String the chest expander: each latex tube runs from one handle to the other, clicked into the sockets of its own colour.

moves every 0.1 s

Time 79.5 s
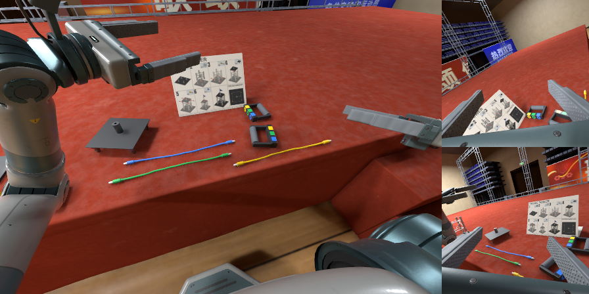C546 R583562342417507555553540575128e636622251 L475525355563507577573528438128e387591299

R499499499 L499499498
R499496499 L499496499
R499490499e500491501 L499490499e500491500
R500480498e501481501 L499480499e500482500
R500470498e501472501 L499471498e501473501
R499465498e503467502 L499465498e501467502
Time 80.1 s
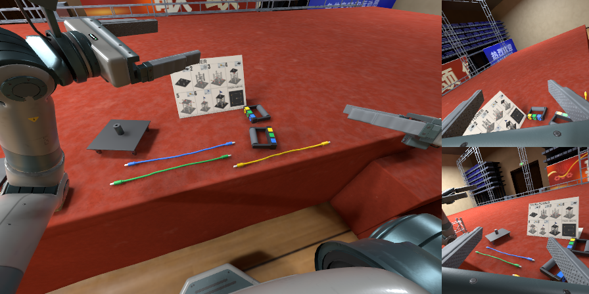C546 R583561342417507555552540575128e636622251 L475524355563507577573528438128e387590299

R499465498e502467502 L499465498e501467502
R499467499e501469501 L499467499e500469501
R499473499e498473499 L499473498e500475498
R499482499e497480498 L499482498e500483497
Le500492497
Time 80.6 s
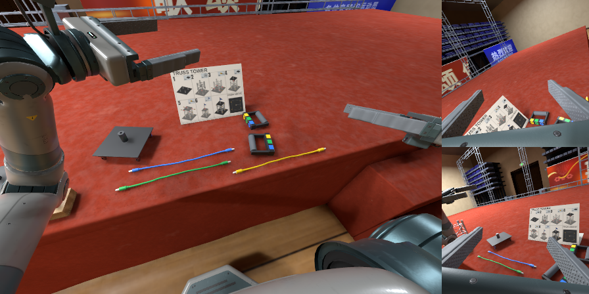C546 R582561342417507555553540575128e636622251 L475524355563507577573528438128e387590299

hold
hold
R500498499
hold
hold
hold
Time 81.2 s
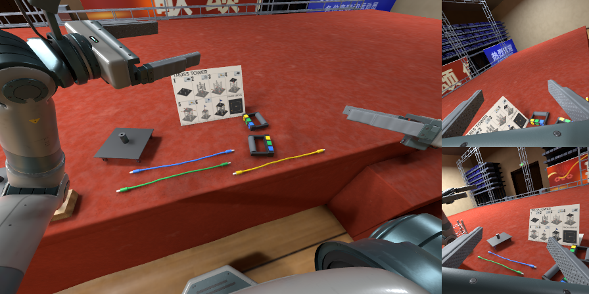C546 R583562342417507555553540575128e636622251 L475525355563507577573528438128e387591299

B502496498
B505487495
B509476491
R503501501 B512464487
B516455483
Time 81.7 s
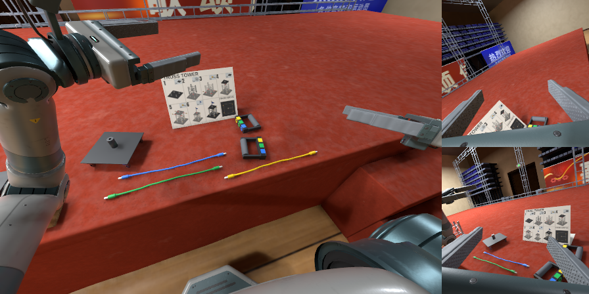C546 R583561342417507555553540575128e635622250 L475525355563507577573528438128e386591297

B519447480
B521441477
B521436475
B522434475
B522435475
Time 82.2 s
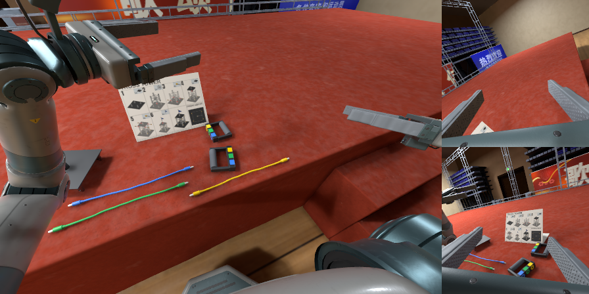C546 R583562342417507555553540575128e633622249 L475525355563507577573528438128e383591295

B522437476
L498499498 B520441477
B519447479
B516454482
B513463486
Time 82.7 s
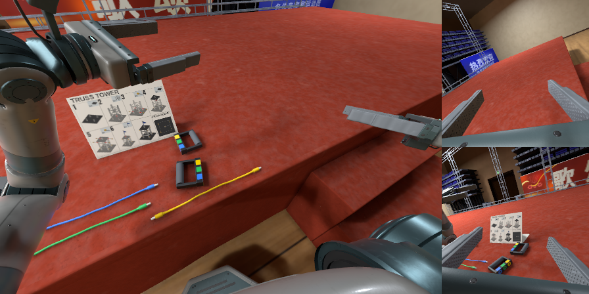C546 R582562341417507555552541575128e633622249 L474525355563507577573528438128e384591296

B509474490
B505486494
hold
hold
hold
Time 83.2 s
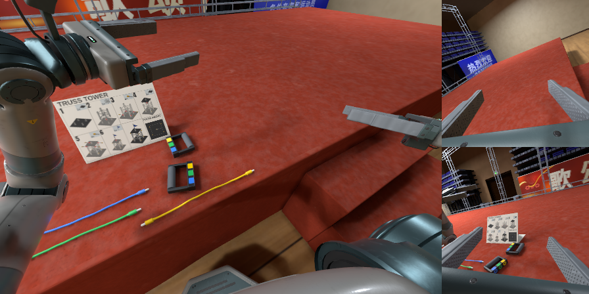C546 R582561341417507555553540575128e636622251 L474525355563507577573528438128e387591299

hold
hold
hold
hold
hold
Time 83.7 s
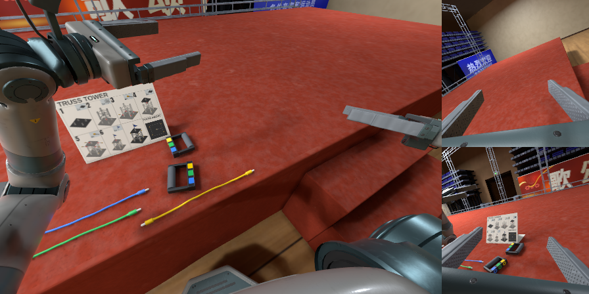C546 R583562342417507555552540575128e636622250 L475525355563507577573528438128e387591299

hold
hold
hold
R477501503504495495494 L495510495497501502494
R454503507509491490489 L490521492495501504487
R435505510512487486500 L486531489492502506500
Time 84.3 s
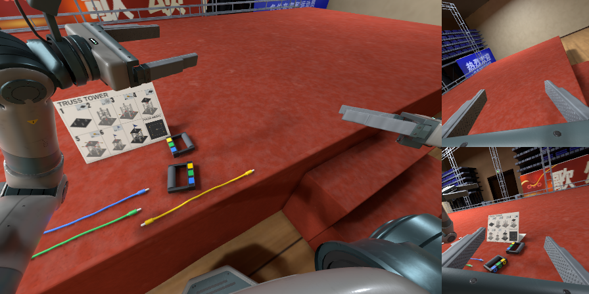C546 R578562343415509552551536578117e636621253 L474527355563510577572528437115e385592298

R428507510513485484494 L484535488491502507494
R429510508513483484500 L484536487491502507500
R432512505513482484495 L485536487491502508494
R435514503512480485500 L485536487491502508500
R437516501511480486494 L485536488490503508493
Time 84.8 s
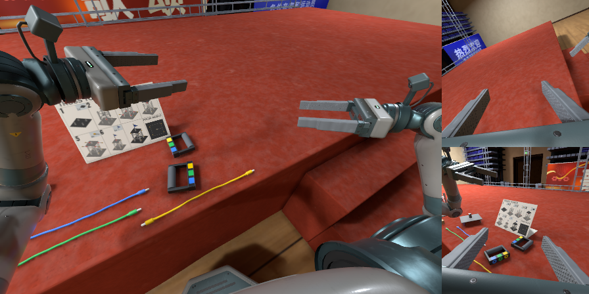C546 R552566346408519534537513592106e640614270 L468541350563525573568527432103e378593291

R438518500510479486500 L484536487490503507500
R440519499510479487495 L484536487490502507494
R443521498510478487500 L484535487490502507500
R447522497509478488495 L484535487490502507494
R450523496509478488500 L484535487490502507500
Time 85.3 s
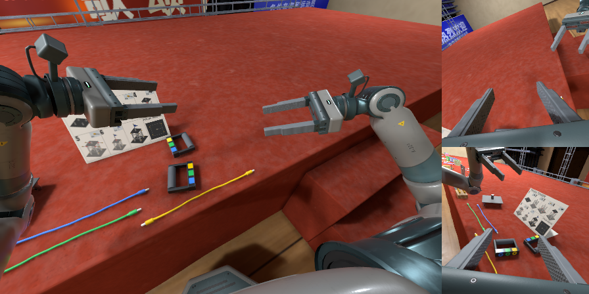C546 R529574346406533511510496599090e642600291 L463555346562540567564524427084e371595284

R452523496508478489496 L484535487491502507493
R453524495508478489500 L484535487491502508500
R454525495508477490495 L484535486491503508494
R455525495508476490500 L484535487491503508500
R456526495509476490495 L484536486490503507494
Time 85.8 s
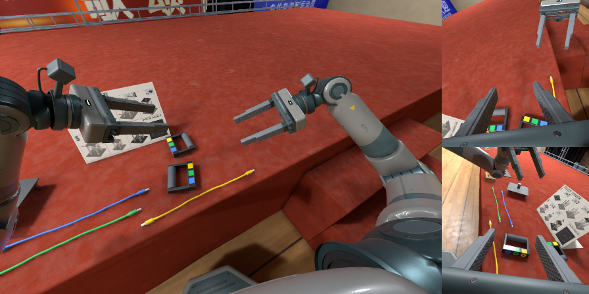C546 R511584345412545487479486597081e629599313 L457569341560554560559521422071e366596277

R457526495509476490500 L484536487490502507500
R458527495509476490496 L484535486490502507495
R459527496508476491500 L484535486491502507500
R460528497508476491496 L483536486491502508496
R461528498508476491500 L484535486491502508500
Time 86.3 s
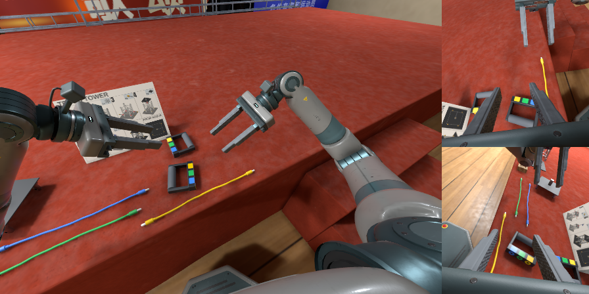C546 R495595344426558466447481583068e606603331 L451583337556566551555516418056e362597271

R462529499509476491500 L484535486490502508500
R462528500509476492500 L484535486490502507500
R463529501509476492500 L484535486490502507500
R463529502509476492500 L483535486490502507500
R463529504509476492497e439486523 L484534487491502508500
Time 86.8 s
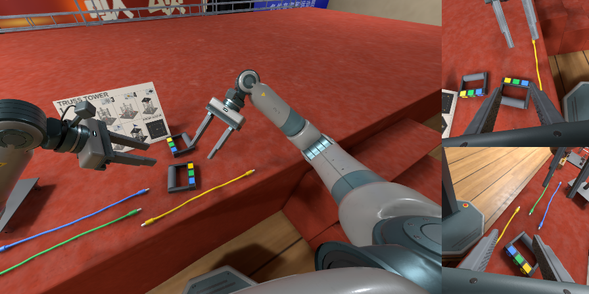C546 R481606344446569452422480559068e582602342 L445597332550577540552510415056e359598265

R463529505509477492497e443475524 L484534487491502508500
R463529507509477492500e447466524 L484534486491503508500
R463529509510477492500e444463522 L484535486490503507500
R463529511510477492500e441461519 L484535486490502507500
R463529513510476492500e434462515 L484534486490502507500
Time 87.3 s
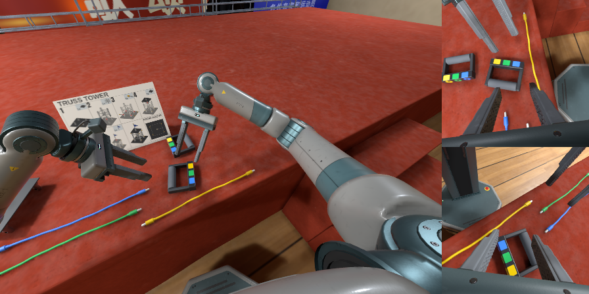C546 R466618347471579447406485529065e560591351 L439610327543586528548504413056e358600261

R463529515510476492500e433461510 L484533487491502507500
R462529517510477492500e425465504 L488524490493502506500
R461529519511477492500e419465498 L493514493496501504500
R460528521511477492500e413466490
R461527522511477492500e410471481 L500501498
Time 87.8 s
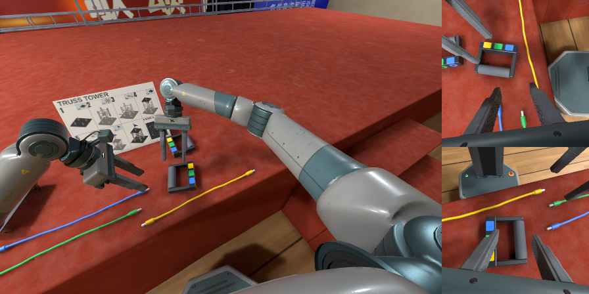C546 R451629354496587451400494497065e532577352 L434619324538590520547500411056e357600259

R471519517509483494500e429479482
R484511510e456489487
Re481496494
hold
hold
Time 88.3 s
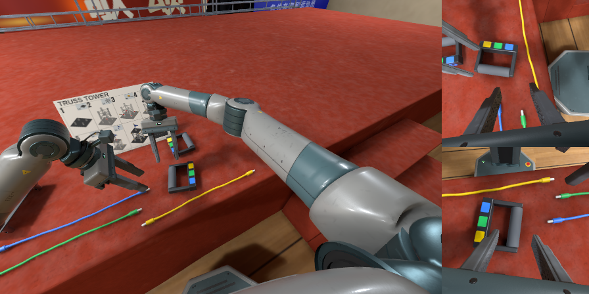C546 R444635358508591458402500481065e515572348 L434620324537591520547500411056e357601259

hold
R500499499
R500499499500500500500
L502498499
L503498499
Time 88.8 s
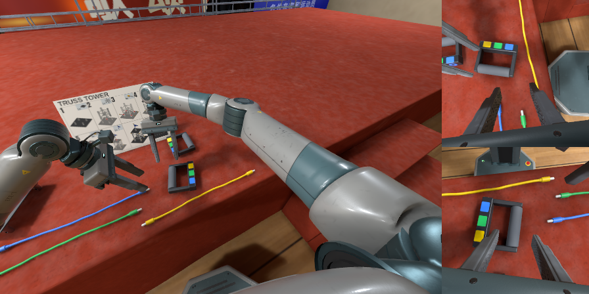C546 R444635359508591459402500481065e515572348 L434620324537591520547500412056e357601259

hold
hold
hold
R504513489500500500503
R505527479
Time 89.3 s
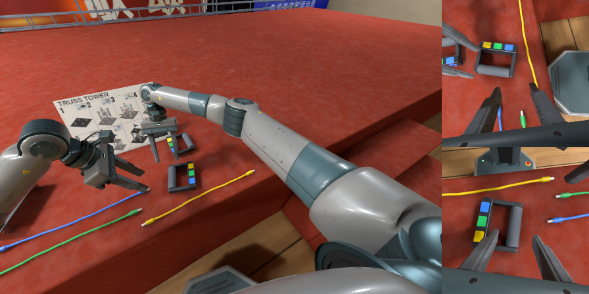C546 R444636358508591459402500481068e515572348 L435619323537591520547500411056e357601259

R507540472500499500500
R507544470
R507544472
R506542476
R505533483
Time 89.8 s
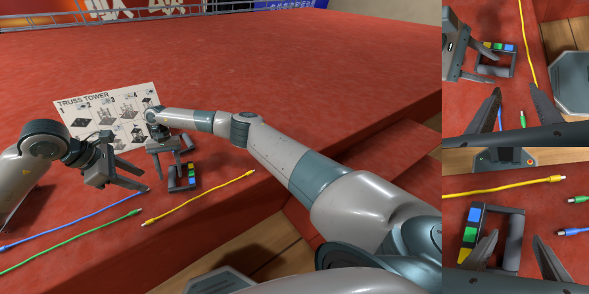C546 R446653347509591459402500480068e520583347 L435619323537591520547500411056e357601259

R503523490
R502512496
hold
hold
R501500499500500500460
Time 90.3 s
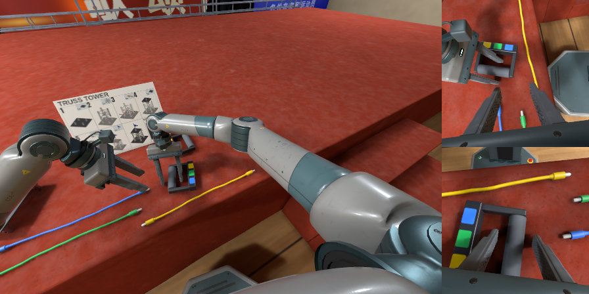C546 R446657346508591459402500481065e521587346 L435619323537591520547500411056e357601259

R501500499500500500460
R501499499500500500460
R501499499500500501490
R501499499500500501490
R501499499500500500490
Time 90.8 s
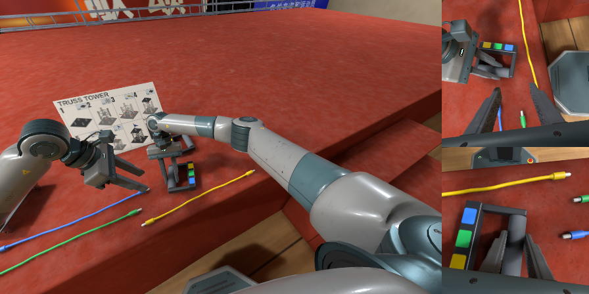C546 R446658346508591459402500481033e521587346 L435619323537591520547500411056e357601259

hold
hold
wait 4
R502480499 L499501498
R503463500500501501500 L497503497
R508454504500505501500 L496505496
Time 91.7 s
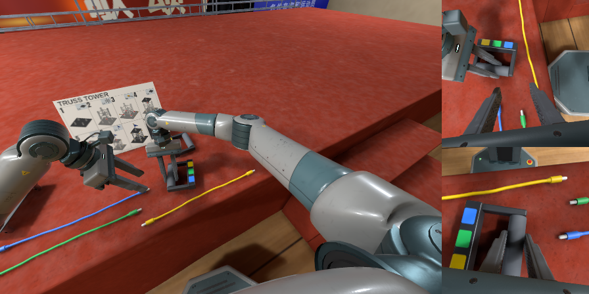C546 R447652346508591459402500481033e522585347 L434620323538591520547500411056e357601258

R515457508500510500500 L495506496
R521470511500516500500 L495507496
R526482515500521500500 L495507496
R529491516499525500500 L495507496
R531496517499526500500 L495507495
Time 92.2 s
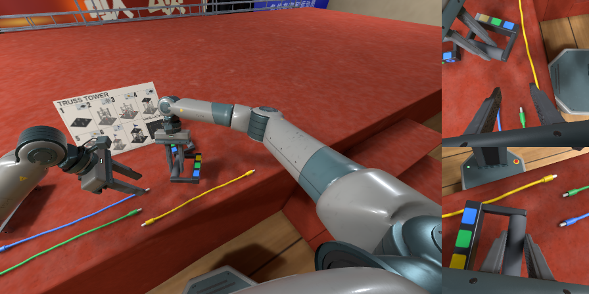C546 R455643351497591458400499505033e535581352 L432623322538591520547500411056e356601254

R532498518499526500500 L495507495
R532498519500526500500 L495507495
R532499519500527499500 L495507496
R532498520500527499500 L495506496
R532498520500526499500 L495506496
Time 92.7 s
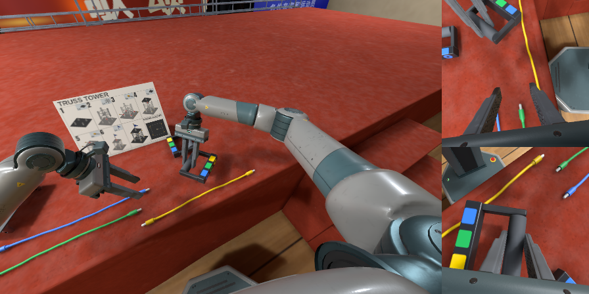C546 R466643358483591462408500539033e555583353 L429626320538591520547500411056e354602250

R533498520499526500500 L495507495
R533499520499526500500 L494507495
R533499520499526500500 L494507495
R533498520500526500500 L494506496
R533498520500526499500 L495507496500499500500
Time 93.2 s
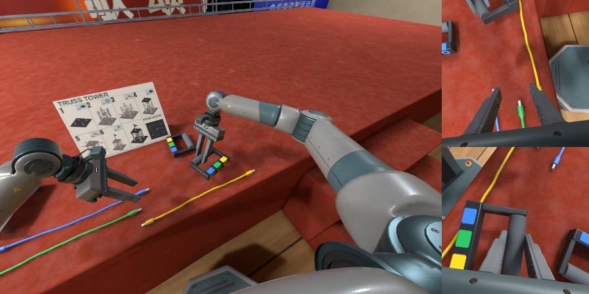C546 R478643367471591469427500568033e573584351 L427629319537591520546500411056e353603246

R533499521500527500500 L495507496e500505492
R533499521500527500500 L495507495
R533499521500527500500 L494507495
R534498521500526500500 L494507495
R534498521500526500500 L494507495
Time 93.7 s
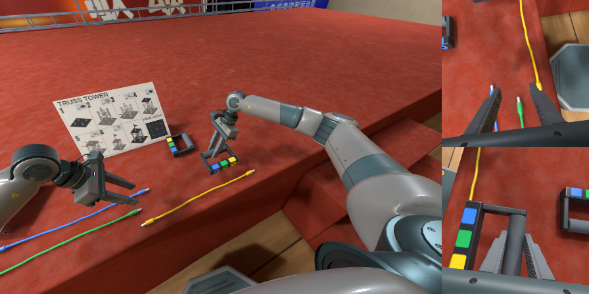C546 R491643375462591481456500590033e589584347 L424632317537591520547500412056e352604242

R534498521500526500500 L494507496
R534499521500526500500 L494507496
R534499521500527500500 L494507496
R534499522500527500500 L494507495
R534498521499527500500 L494507495
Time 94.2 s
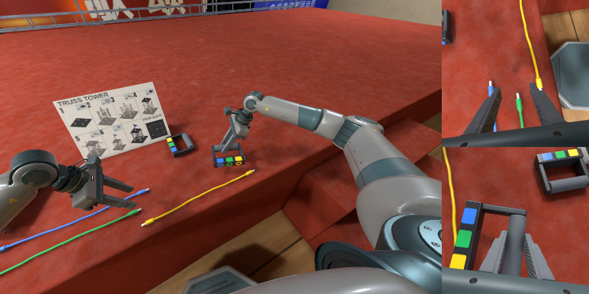C546 R503643384458591496490500599033e603583342 L422635316537591520547500412056e351604238

R534498522500526500500 L494506496
R535498521500526500500 L494507496
R535499521500526500500 L494507496
R536499521500527500500 L494507495
R535498521500527500500 L494507495
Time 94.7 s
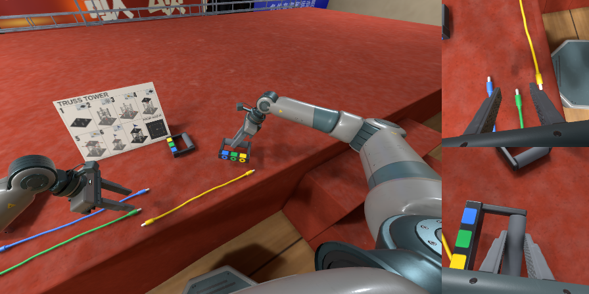C546 R516643392459591511525500597033e613582336 L419638315537591520547500412056e350604235

R535498521500527500500e518493490 L494507495
R535498522500526500500 L494507495
R536498521500526500500 L494507496
R536499520500526500500 L494507496
R535501519500526500500 L494507496
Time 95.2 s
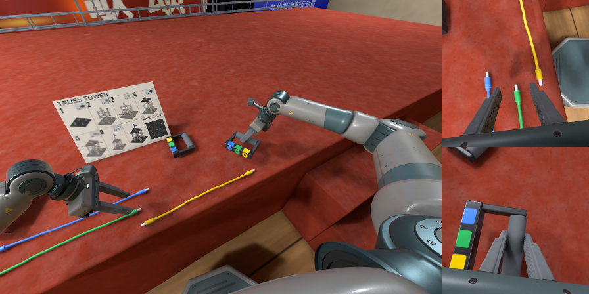C546 R530643401465591524557500582033e620579332 L417641314537591520547500412056e349604231

R531509517500523500500 L494507495
R525519514500519500500 L494507495
R517532509
R510539505
R504535501
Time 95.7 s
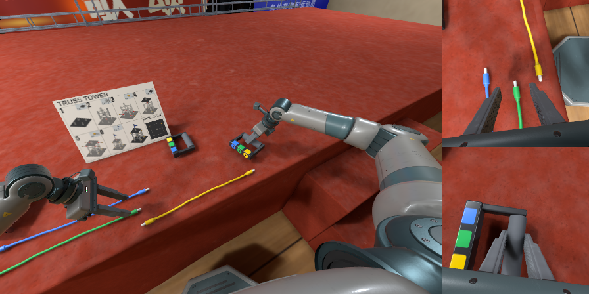C546 R538652406471591531572500569033e622582330 L415643313537591520547500412056e348603228

R502524499500501500500
R501512498
hold
R499501499
hold
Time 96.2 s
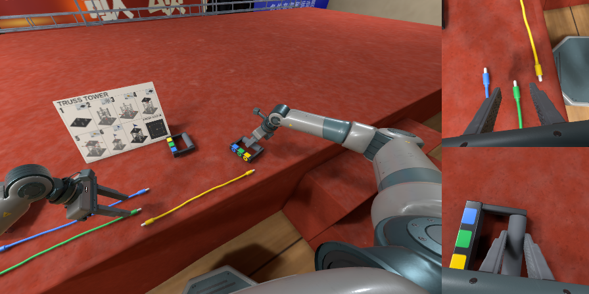C546 R538657406471591531572500569033e621585329 L415643313537591520547500412056e348604228

hold
hold
L499516499500500500478
L499532499
L499542499
L500539499
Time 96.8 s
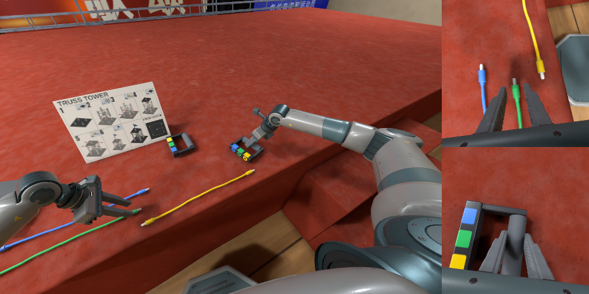C546 R538657406471591531572500569033e621585329 L415652313537591520547500412034e349606227

L499528499
L500518499
hold
L500504499
hold
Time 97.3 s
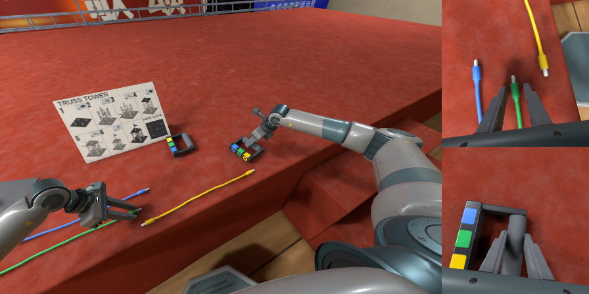C546 R538657406471591531572500569033e621585329 L415658313537591520547500412034e351609225

L500500499500499500466
hold
hold
hold
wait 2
L500481499
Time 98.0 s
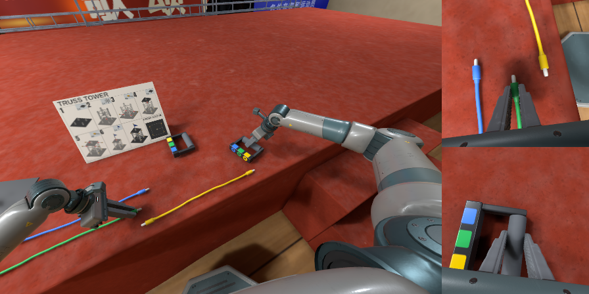C546 R538657406471591531572500569033e621585329 L415658313537591520548500412014e351609224

L502466501
L516461511500499500500
L535470522500498500500
L551483532500496500500
L559492538500495500500
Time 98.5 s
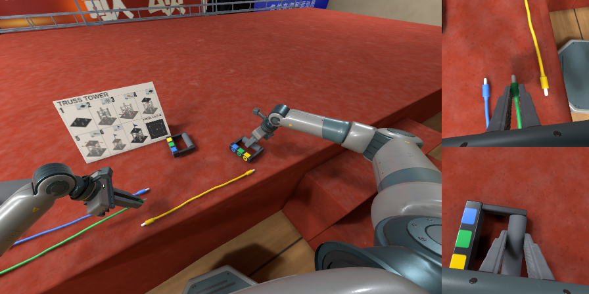C546 R538657406471591531572500569033e621585329 L425647319537591521550500413014e353610235

L562497540501495500500
L564499540501495500500
L564499539501495500500
L564499540501495500500
L563499540501495500500
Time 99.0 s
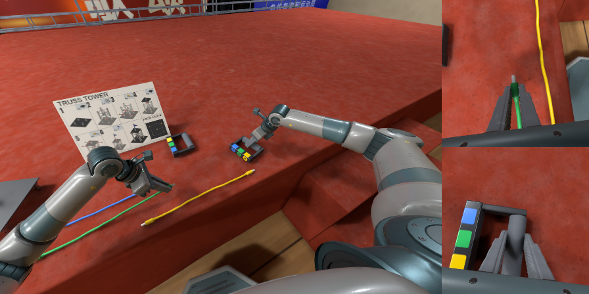C546 R538657406471591531573500569033e621585329 L449647335535591523556500417014e370619259

L563499540500495500500e557512554
L563499540500495500500
L563499539501495500500
L563499540501495500500
L563499539501495500500
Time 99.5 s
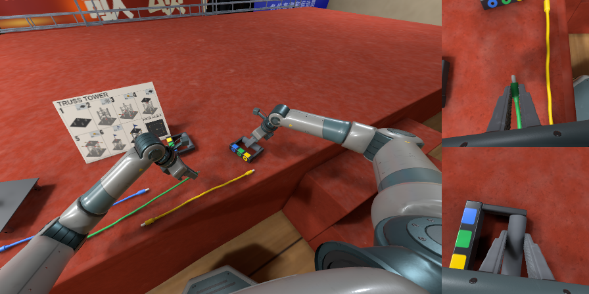C546 R538657406471591531572500569033e621585329 L473648350533591525561500421014e392622279

L563499540501495500500
L563499539501495500500e562493538
L563499540501495500500e563491535
L563499539501495500500e564489532
L562500540501495500500e564486530
